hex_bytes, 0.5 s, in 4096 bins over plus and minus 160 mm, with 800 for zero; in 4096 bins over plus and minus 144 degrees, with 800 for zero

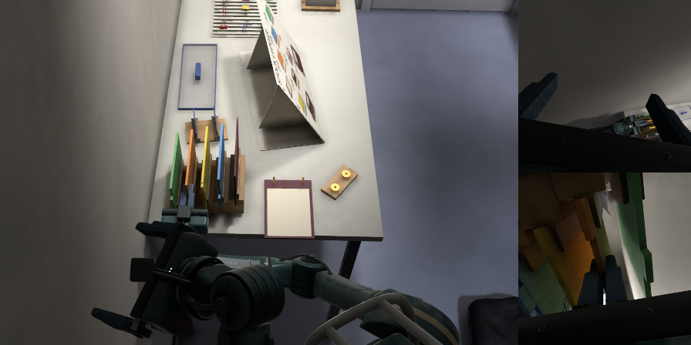R -162 1232 846, 1 0 100, -100 -1 1, 5. L -160 680 340, -75 52 40, 37 -17 91, 110. Base. Camera 1331, 1 81 59, 100 -1 0

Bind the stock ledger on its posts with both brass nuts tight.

5EB7FD6C47FA7FB802FF4800800800800800800000800800800
